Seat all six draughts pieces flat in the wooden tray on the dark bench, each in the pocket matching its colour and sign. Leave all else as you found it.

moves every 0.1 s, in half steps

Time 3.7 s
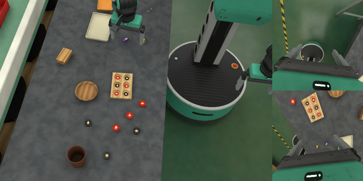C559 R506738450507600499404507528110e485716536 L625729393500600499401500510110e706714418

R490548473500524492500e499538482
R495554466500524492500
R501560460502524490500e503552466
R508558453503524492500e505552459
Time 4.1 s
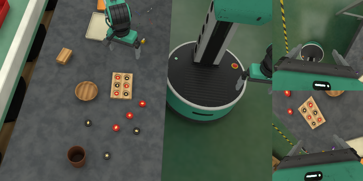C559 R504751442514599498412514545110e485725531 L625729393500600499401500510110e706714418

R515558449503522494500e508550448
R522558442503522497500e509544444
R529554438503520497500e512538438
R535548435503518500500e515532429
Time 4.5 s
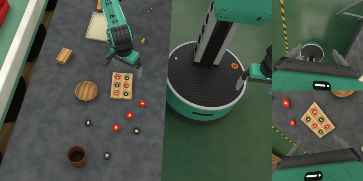C559 R508762430517599499419514557110e487734519 L625729393500600499401500510110e706714418

R536542434503516503500e515522432
R539536434503514506500e518516427
R539526440503512509500e518504430
R538520441501510510500e518498435
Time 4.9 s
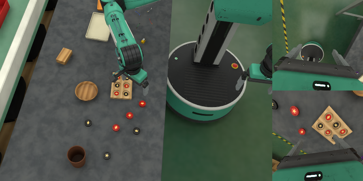C559 R517771415512599501426508567110e490737505 L625729393500600499401500510110e706714418

R533514445500510508500e519494437
R532510452498508510500e519492442
R526506458500506511500e518488449
R522500465498506510500e516490456
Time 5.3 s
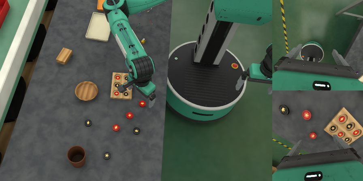C559 R523774404505600501430502571110e494734493 L625729393500600499401500510110e706714418

R517498472497506508500e513488465
R513498482498504507500e510490473
R509496489e507494482
L501498501
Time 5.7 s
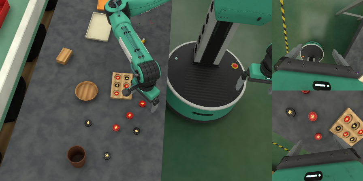C559 R525774400501600500431500573110e496732487 L625729393500600499401500510110e706714418

R503496500499500501500
R501498501
hold
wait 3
R503494503
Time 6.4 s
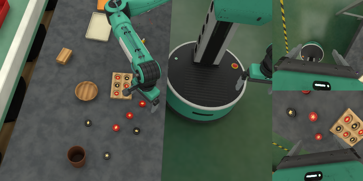C559 R525774400500600500431500573110e496732487 L624729393500600499401500510110e706714418

R504494504
R503496503
hold
hold
R503498503500500500460
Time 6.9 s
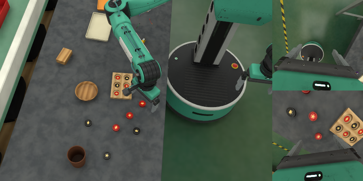C559 R525774400500600500431500573110e496732487 L624729393500600499401500510110e706714418

R503498503500500500460
R501496501500500500460
R501496501500500500460
hold
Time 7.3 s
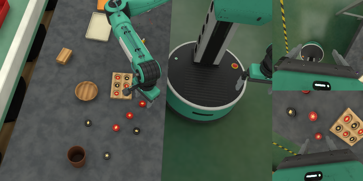C559 R525774400500600500431500573046e496732487 L624729393500600499401500510110e706714418

hold
R501500501
R500508503
R499518504
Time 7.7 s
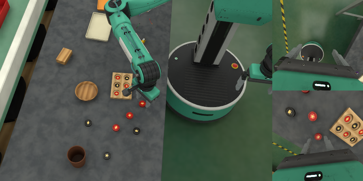C559 R525775400500600500431500573044e496732488 L625729393500600499401500510110e706714418

R499522504
R500522503
R501518501
R501510501
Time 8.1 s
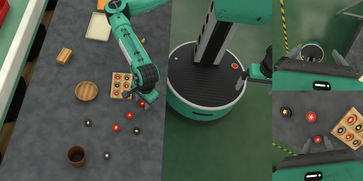C559 R524780401500600500431500573044e496734488 L624729393500600499401500510110e706714418

hold
hold
R501498501500500500481
hold
